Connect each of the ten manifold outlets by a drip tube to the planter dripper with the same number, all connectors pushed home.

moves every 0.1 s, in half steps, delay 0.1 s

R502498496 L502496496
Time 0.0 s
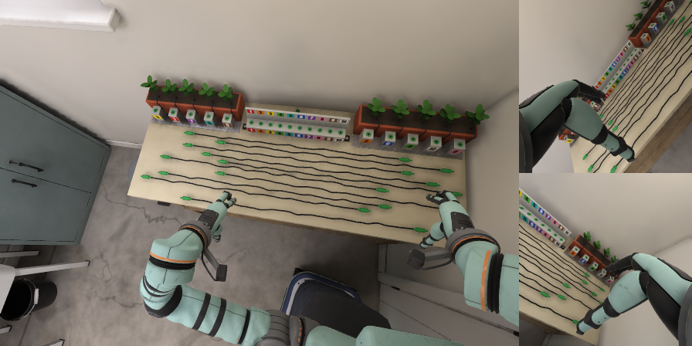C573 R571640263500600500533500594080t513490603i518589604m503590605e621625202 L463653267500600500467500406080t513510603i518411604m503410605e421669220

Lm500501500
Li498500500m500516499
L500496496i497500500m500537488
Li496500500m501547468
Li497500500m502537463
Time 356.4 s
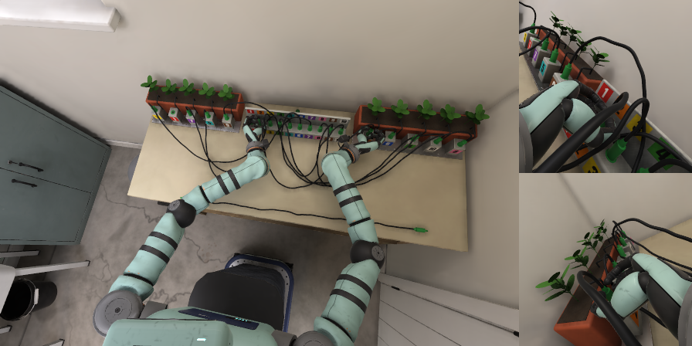C573 R575710348529521593595505469006t515526590i515552591m505536562e554696244 L478714365552524582585499447003t515472591i515450591m505463563e416697275

Rt500499500i500499500m499500500 Lt499499500
Rt501504499i501495499m500500499 Lt500497500i501505500
Rt499496502i498505502m500500502 Lt500496500i501505500
Ri499505502 Lt500500499i500501500
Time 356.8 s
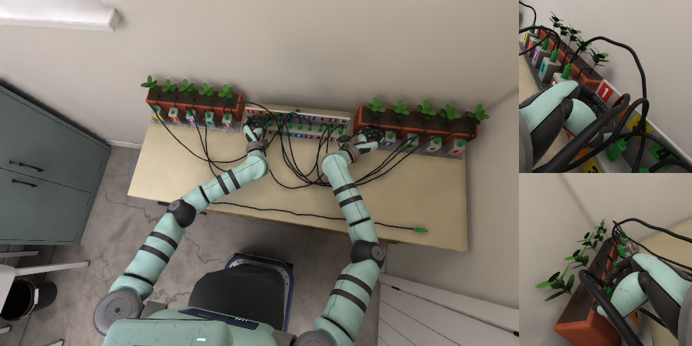C573 R575710348529521593595505469001t515529589i516549590m505536561e554696244 L478714365552524582585499447000t515471591i516454592m506463563e416697275

Ri498506502m500500501 Lt501494496i501506496m500500499
Rt500499501i500502501 Lt501487493i502511492m500500497
Lt502483491i503515490
Ri500499500 Lm500500497
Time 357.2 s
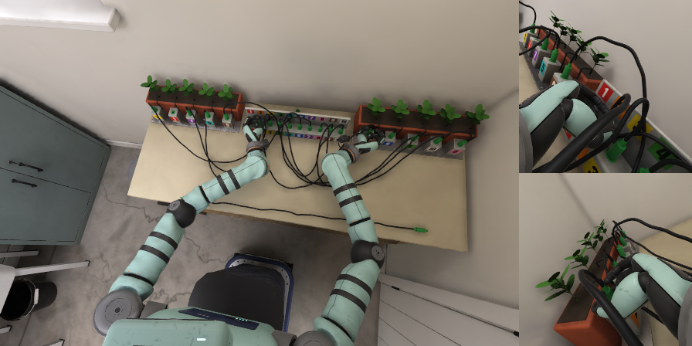C573 R575710349529521593595505469006t514526591i515554592m505536562e554696244 L479714366552524582585499447000t515469590i516456591m506463560e416697275

Lm500500497
hold
Lm500500497
hold
hold
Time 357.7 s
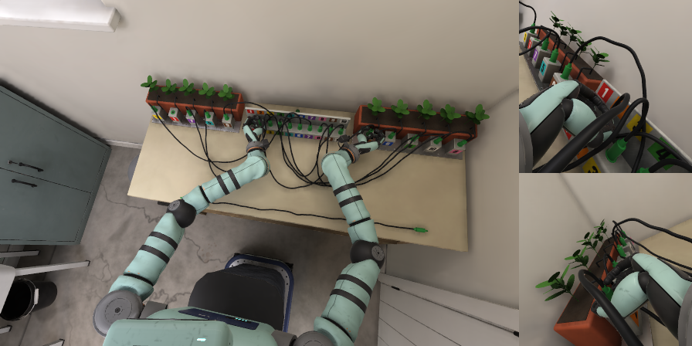C573 R575710348529521593595505469006t514526591i515553592m505536562e554696244 L478714365552524582585499447000t515469590i516456592m506463556e416697275

Ri500499499 Lm500500498
hold
L498498500
L500500502m500499498
L500506502
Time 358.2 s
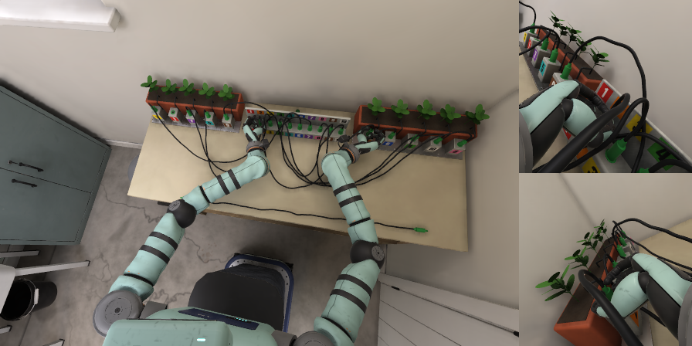C573 R575710348529521593595505469005t515526591i515553591m505536562e554696244 L479714366551524582585499447000t515469590i516456592m506463554e417697275

R498496500 L500516500
R500496504 L498524500
R499498506 L498528502
Ri500500501 L497528506
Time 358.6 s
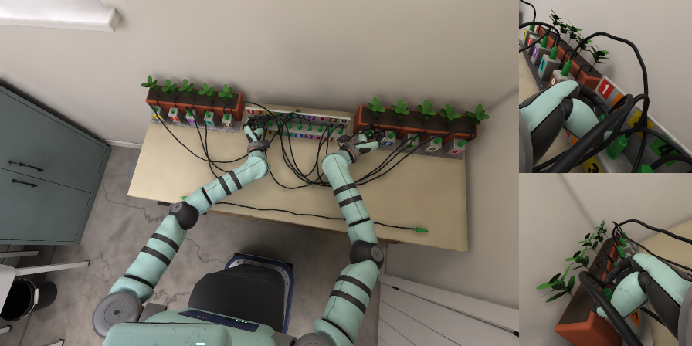C573 R575710349529521593595505469005t515526591i515552591m505536562e553696245 L479716366552523582585500447000t516469590i516456591m506462553e419697274

R500500504 L497526508
L495526506
L496526504
Rt500505500i500495500 L496520500t500487493i502512493
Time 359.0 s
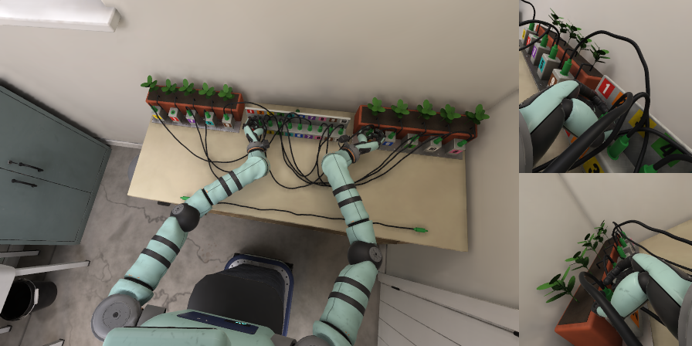C573 R575710348529521593595505469005t515526591i515553592m505536562e553696245 L479716366552523582585500447000t517469589i517456591m506462553e420697274

R498500502 L498508498t499494497i500503497m500501504
R498498500i501494500 L498498500t498504500i499493500m500501507
R498496496t500498499i501494499 L498494498t498507502i498489501m500500506
Ri501496499 L498492496t498508502i498488502m500502504
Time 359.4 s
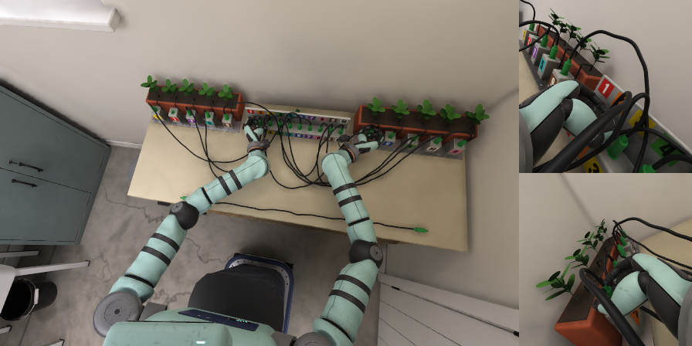C573 R575710349529521593595505469000t515530591i515548593m505536562e554696244 L479716366551524582585499447003t516472590i515451590m506463559e418698275

Rt500505497i501494496m500500499 L497488494t498506501i499493501m500501503
Rt501512494i502490493m500500497 Lt499504500i500498500m500500503
R496494496t501514493i502489492
R496496498t501508496i502493496m500500497
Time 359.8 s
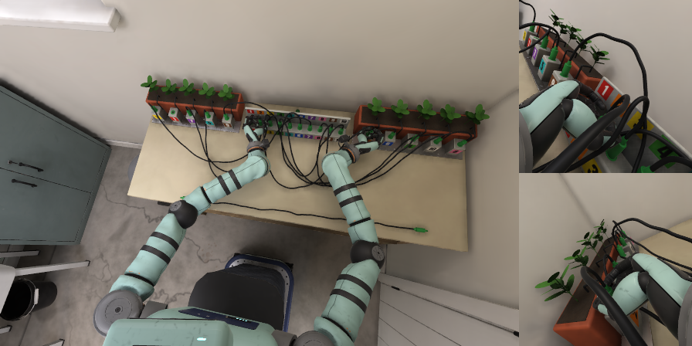C573 R575710348529521593595505469000t515531589i516545590m505536560e555696244 L479715366552524582585499447012t514478591i514444591m506464562e417698275

R496500498t501505498i501495498m500500497
R498506498t500505498 Lt500499500
R500514498m500500497 L498496498
R500522500t500507497i500493496 L500498502
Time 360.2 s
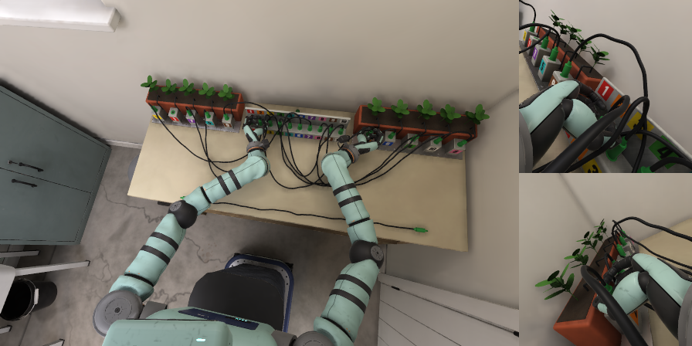C573 R575711349529520593595505469000t516532589i517545591m505536557e554696244 L479715366552523582585499447012t514478591i515444591m506463562e418698275

R500528502t500508497i501492495m500500497 L500500504t501499500
R504532502t499509496i501490494 Lt501498500
R506532505t499510495i501489493 L503502506
R506534503t499511495i502489494m500501499 Lt500499500
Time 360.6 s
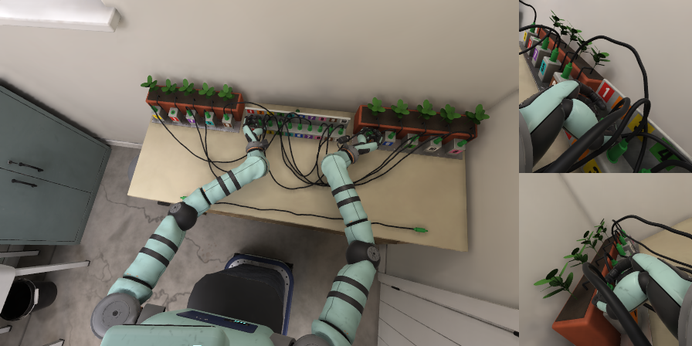C573 R575712349529520593595504469000t518533588i517542588m505536554e552697245 L478715366552523582585499447010t515477591i515444591m506463562e419697274

R502504502500500500500t499512494 L504502502
R502502502m500501499
Rt499513493i502490494
hold
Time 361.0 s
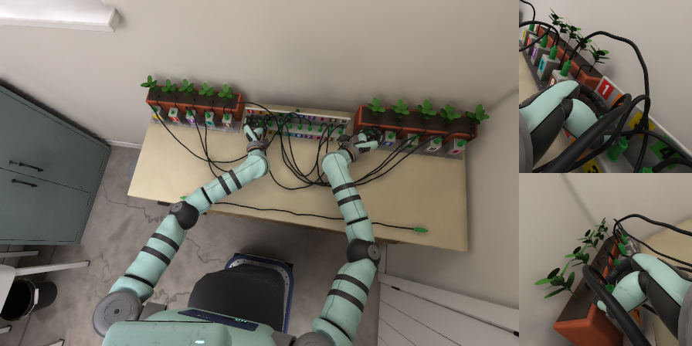C573 R575711350529521593595504469000t518534589i516542589m505537553e552697245 L479716367552524582585499447010t515477591i515444591m506463562e419697275

R499504492
R499502494t499513493i502489493
Rt499513492
R500500498i502488492
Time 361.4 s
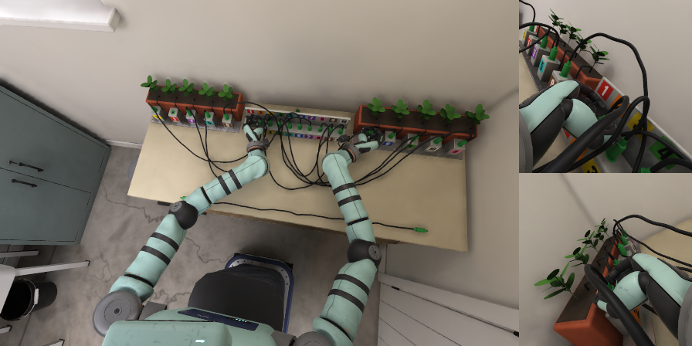C573 R575711350529520593595504469000t518534589i517542590m505538553e553697245 L479715366552524582585499447010t515477591i515444591m506463562e418697275

R500498498t499513492
R498498498
hold
R497494494t499509494i502493495m500500502
R495492489t497498498i499504499m500500505 L496496498t500501499
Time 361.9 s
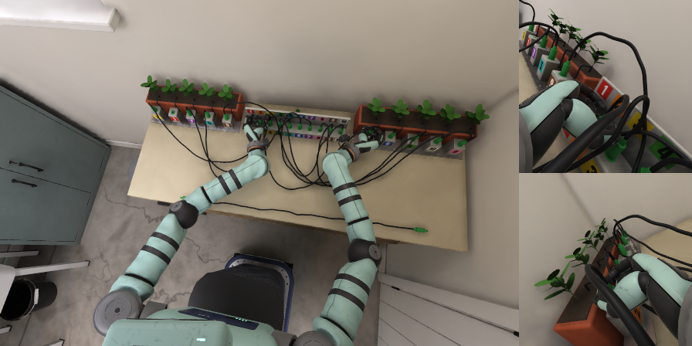C573 R576711350529520593595504469000t518534590i517542590m505538553e553697244 L479715367552524582585499447010t515477591i515444591m506463562e418697275

R495492491t497490502i498513501m500499508 L497492494
R495492493t497489501i498514502m500499505 L497490492
R497494494t498489501m500500503 L497494492
Rt499495500i499507501m500500502
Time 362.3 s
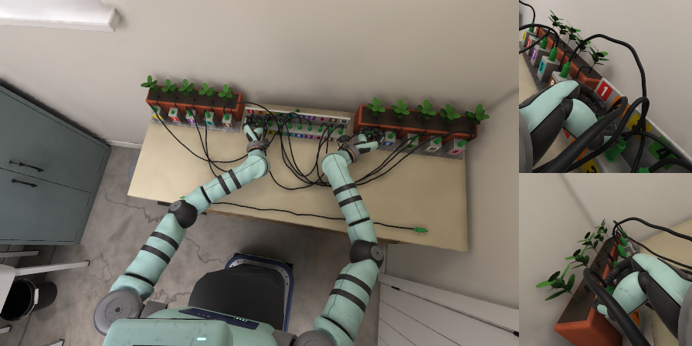C573 R575710349529520593595504469006t515526591i515553591m505536560e554697244 L479714366551524582585499447011t514477590i515444591m506463562e417698275

Lt500500501
R498496498t500502500i500499500m500500502
Rt501505500i501495500 L498496498
Rm500500501
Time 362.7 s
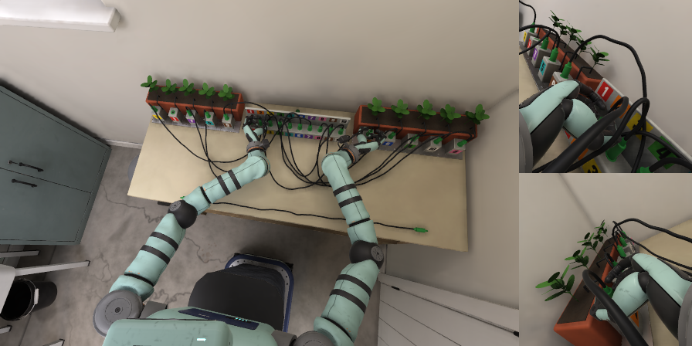C573 R575710348529520593595504469010t514523591i514556592m505536562e554697244 L479715366552524582585499447011t514477591i515444591m506463562e417698275

Ri501495500
Ri500495500
R498496498t500501500i500495500
Rt500501500i501495500
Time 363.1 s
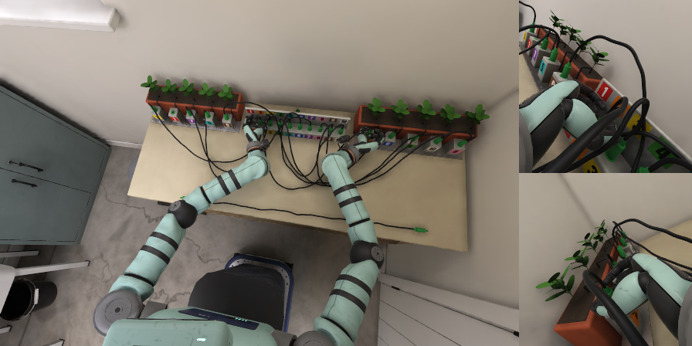C573 R575710348529520593595504469003t515527591i515550592m505536562e554697243 L479714366552524582585499447011t514477591i515444591m506463562e417698275

Rt500502500i501495500
Rt500503500i501495500
Rt499504500i500495499
Rt499502500i500495499
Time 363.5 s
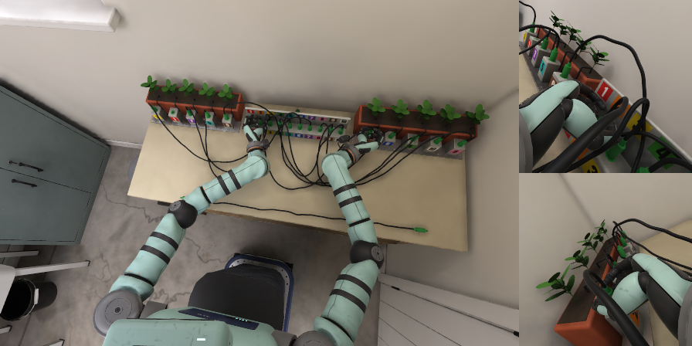C573 R575710348529520593595504469000t515529591i516544592m505536562e554697244 L479714366552524582585499447011t514477591i515444591m506463562e417698275

Rt500502499i500498499
Rt501508496i502493495m500500498
Rt502513493i503489492m500500497
Rt502515492i503487491
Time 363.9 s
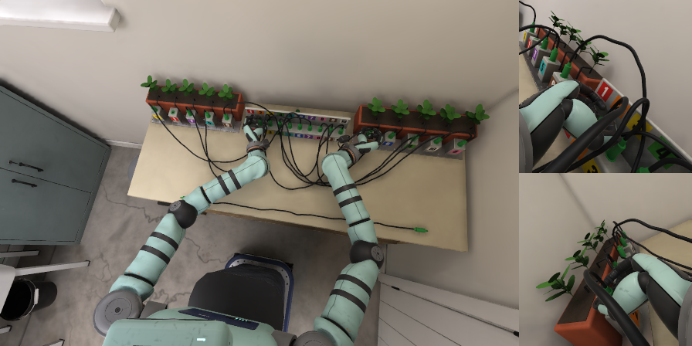C573 R575710349529520593595504469000t515531590i516542591m505536561e554697244 L479714366552524582585499447011t514477591i515444591m506463562e417698275

Rm500500497
Rt502513492
Rt502514492i503488491m500500497
Rt501513493i502489492
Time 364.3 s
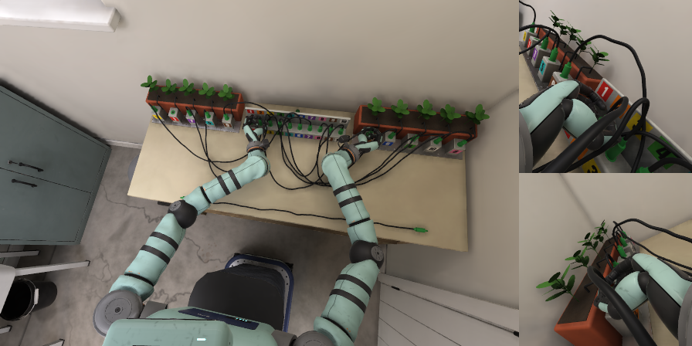C573 R575710349529520593595504469000t515533590i516540591m505537556e554697244 L479714366552524582585499447011t514477591i515444591m506463562e417698275

R498500496t501508496i502493495m500500497
R498502498t500507496
R498510498t501509495i502492494m500500498
R500520498t501511494i502491493m500501498
R500526500t501512493i502490492
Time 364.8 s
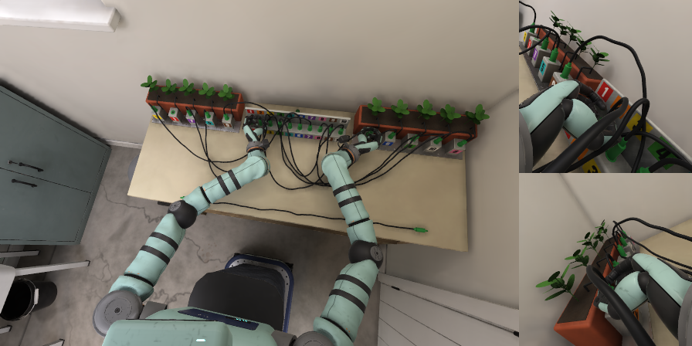C573 R575711349529520594595504469000t516533590i516540591m505537554e553697244 L479714365552524582585499447011t514477591i515444591m506463562e417698275

R500532500t501514492i503488491
R504534502t501515491i503487490
R510520505
R502502496t501515490
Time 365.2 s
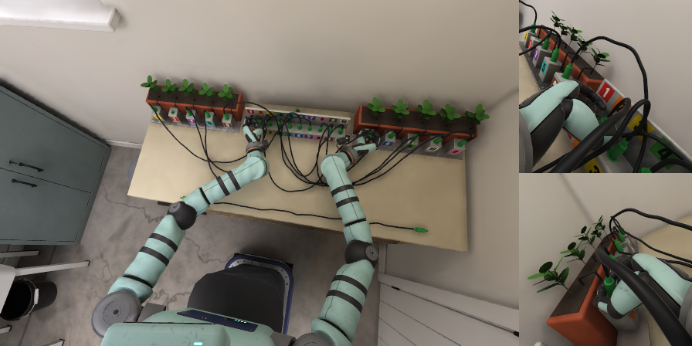C573 R575716350529521593595504469000t516533590i516540591m505538552e551699244 L479715366552524582585499447011t514477591i515444591m506463562e417698275

R495496489
R493486491t500511493i502492493m500500502
R495474493t499500498i500504498m500499504
R496474496t498492501i498514501m500500506
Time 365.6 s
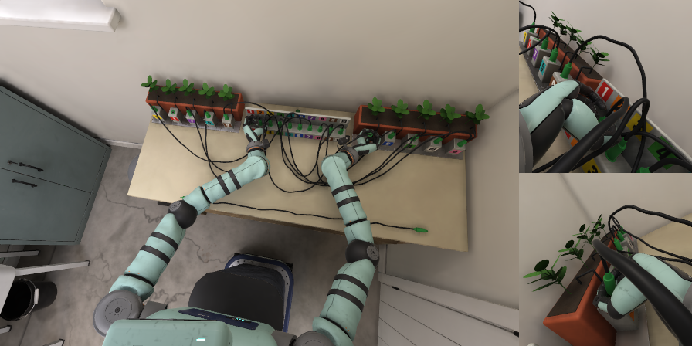C573 R575714349529520593595504469000t516533590i516540591m505538553e553698244 L479714366552524582585499447011t514477591i515444591m506463562e417698275

R496480496t498490502i498515501m500499506
R496486496t499491501i498514501m500500505
R496490496t499495499i498509500m500500503
Rt500498499i499506500m500500504
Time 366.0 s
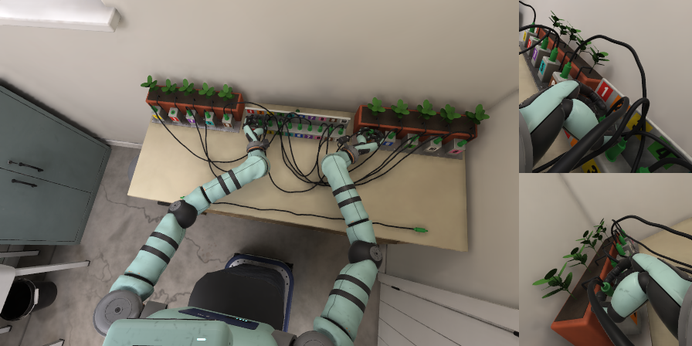C573 R575712348529520593595504469008t515524592i515555591m505537559e554698243 L479714366552524582585499447011t514477591i515444591m506463562e417698275

Rt500500499
Rt500501500i500501500
Ri500499500
Ri500498500
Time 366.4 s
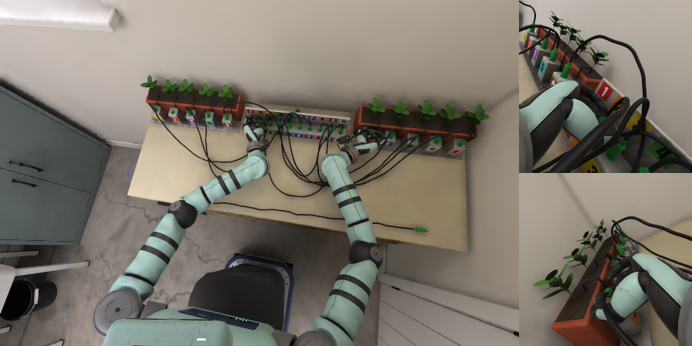C573 R575711348529520593595504469013t514523590i514560591m505537562e554698243 L479714366552524582585499447011t514477591i515444591m506463562e417698275

Ri500497500
Ri500497501
Ri500497501
Ri500497500
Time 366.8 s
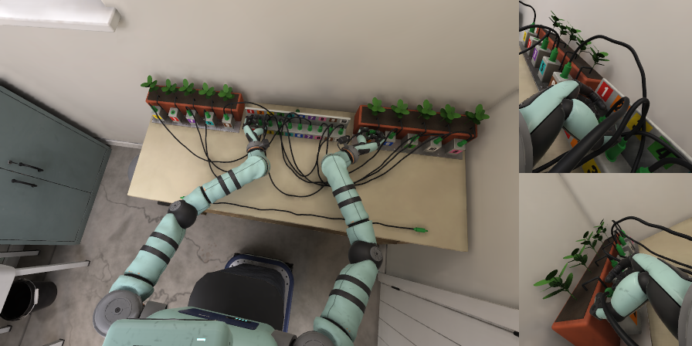C573 R575711348529520593595504469011t514524591i514557592m505537562e554698243 L479714366552524582585499447011t514477591i515444591m506463562e417698275

hold
hold
L493496489
L486494479
L479494470
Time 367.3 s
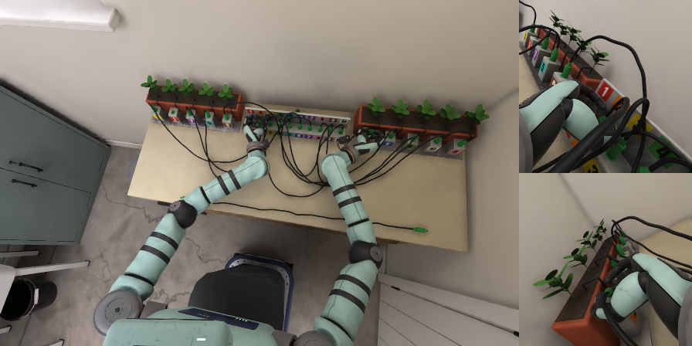C573 R575711348529520593595504469009t514524591i514555592m505537562e554698243 L478714365552524582585499447011t514477591i515444591m506463562e416698275

L473492465
L471480465496498504500
L467466467491496509500
L457442470493496509500e452474517
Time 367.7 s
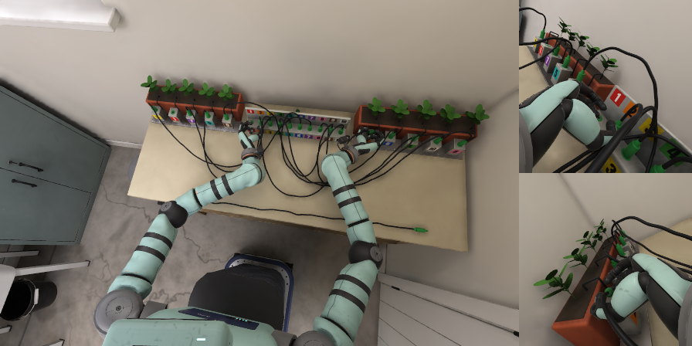C573 R575711348529520593595504469009t514524591i514555592m505537562e554698243 L473712357550527582585500448011t514477591i515444591m506463562e404701276

L444420474493496507500e442460522
L432404479e434456520
Ri500500499 L425400485e430458515
L427408491504500496500e431466505
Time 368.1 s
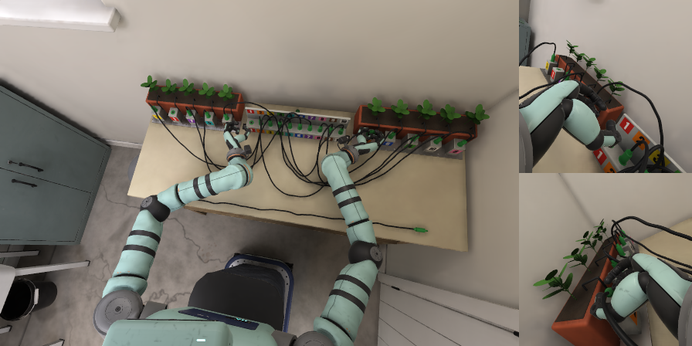C573 R575711348529520593595504469009t514524591i514555592m505537562e554698243 L460695352547532582586501449011t514477591i515444591m506463562e389692280

L432428493507502493500e436478498
Ri500501500 L444462494509504493500
L460492494509504493500
L480500496507502495500
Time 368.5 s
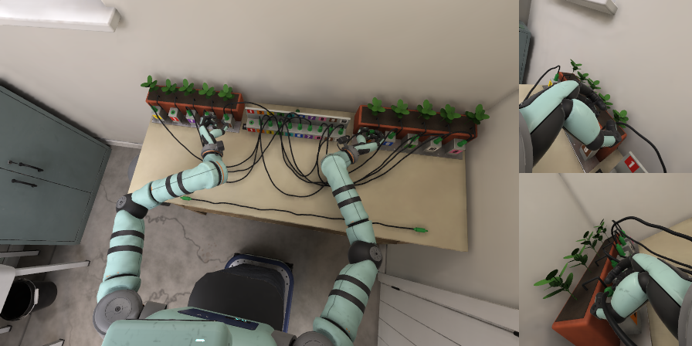C573 R575711348529520593595504469009t514524591i515555591m505537562e554698243 L447683351551526582585500447011t514477591i515444591m506463562e377690278

hold
Ri500500501
hold
hold
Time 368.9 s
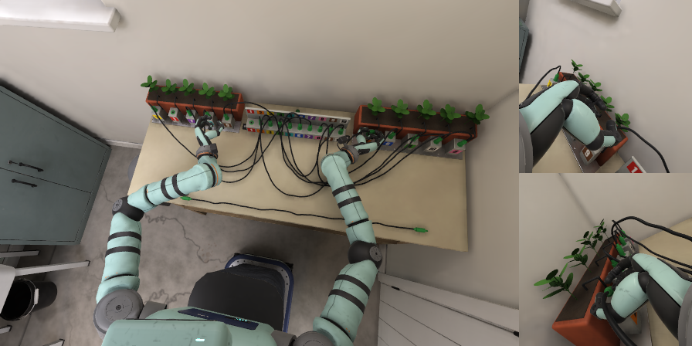C573 R575711348529520593595504469010t514524591i514556592m505537562e554698243 L445684351552524582585499447011t514477591i515444591m506463562e376691278

hold
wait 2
L500498498
hold
hold
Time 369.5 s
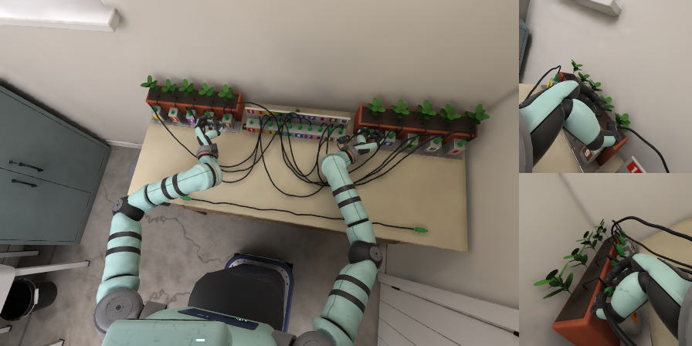C573 R575711348529520593595504469010t514524591i514555592m505537562e554698243 L445684351552524582585499447011t514477591i515444591m506463562e376691278

hold
L496498496508508501500
L494500497516516502500
Ri500500499 L490500499522522500500
L488502499528528503500
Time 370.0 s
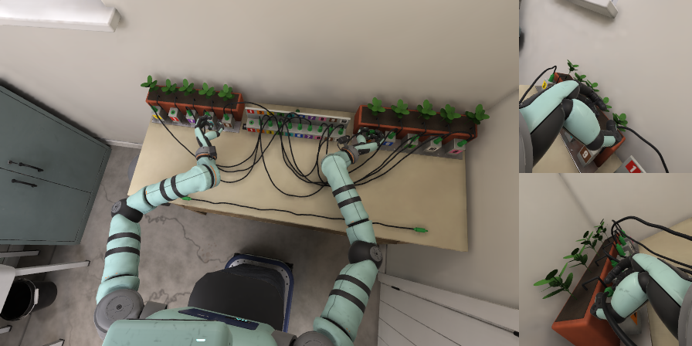C573 R575711348529520593595504469010t514524591i514555592m505537562e554698243 L445684351558518580580504441011t514477591i515444591m506463562e371694274

L482504496532534505500
L476506496533538507500
L469510493531540513500
L461514488526542517500
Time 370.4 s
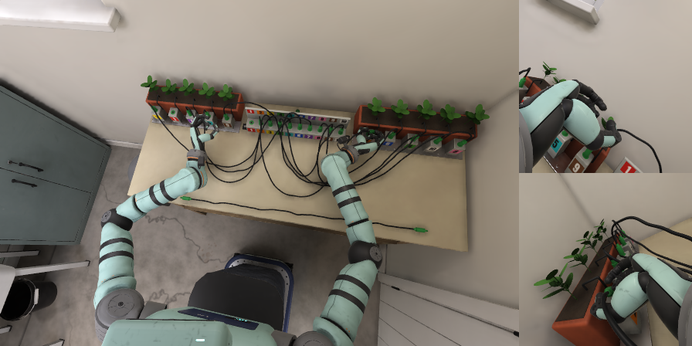C573 R575711348529520593595504469010t514524591i515555591m505537562e554698243 L441685350576504565562524425011t514477591i515444591m506463562e358698266

L451516483520542522500
L444520478513540527500
Ri499500501 L440522472507538533500
L437526466500534538500
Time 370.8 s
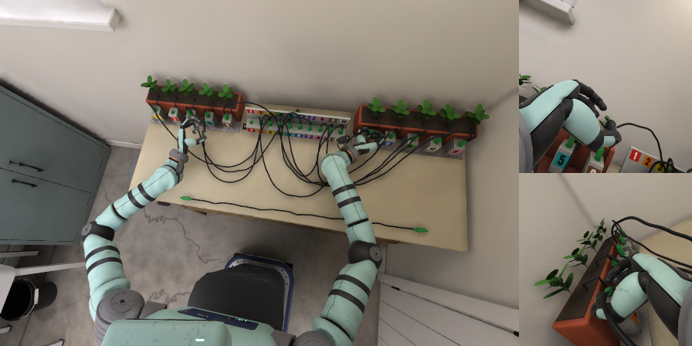C573 R574711348529520593595504469010t514524591i515555591m505537562e554698243 L430690346591513540531542415011t514477591i515444591m506463562e345696256

L440526460496530544500
L446522458491528545500
L452520457489524545500
L458520456487522547500
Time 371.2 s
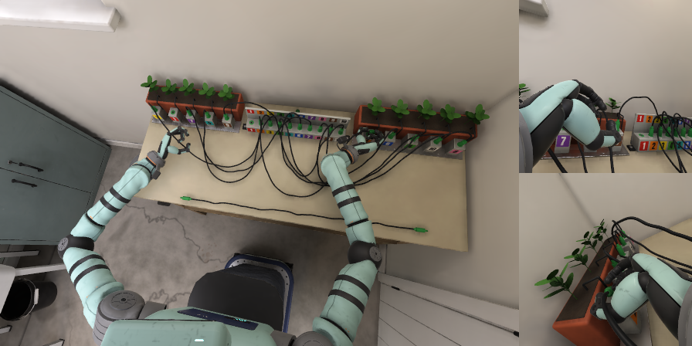C573 R574711348529520593595504469010t514524591i514556592m505537562e553698243 L417698337588544518498543410011t514477591i515444591m506463562e334685248

L464520454487520549500
L470518455489516549500
L476516455489512549500
Ri500500499 L480516456489510551500
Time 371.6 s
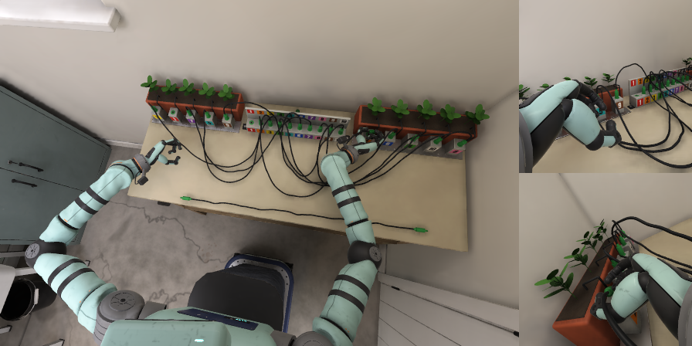C573 R574711348529520593595504469010t514524591i514556592m505537562e553698243 L410703328571570504475531408011t514477591i515444591m506463562e330671246

L486516456493506552500
L492514459495502552500
L497512466497496552500
L501514470501492552500
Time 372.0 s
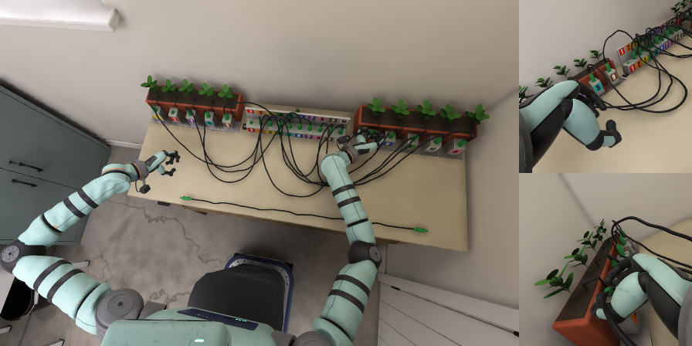C573 R574711348529520593595504469010t514524591i514555591m505537562e553698243 L405709318534594497462511408011t514477591i515444591m506463562e331656246

L503514472503488553500
L506512477507486551500
Ri500499500 L508512483509482547500
L507512487512480545500
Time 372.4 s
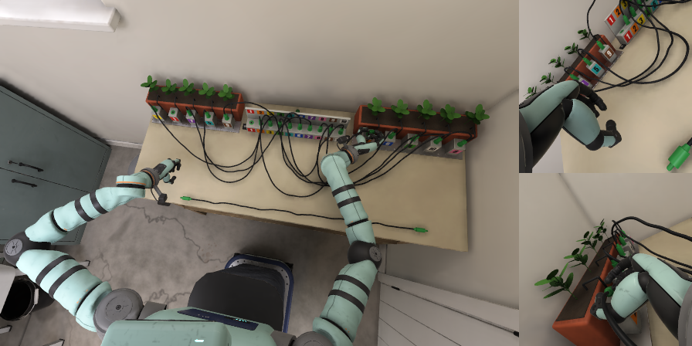C573 R574711348529520593595504469010t514524591i514555591m505537562e553698243 L404713313497600502469501405011t514477591i515444591m506463562e335658253

L507510491512482539500
Ri500500501 L507508493511484531500
L505506494508486525500
R500496496 L502504496504490519500
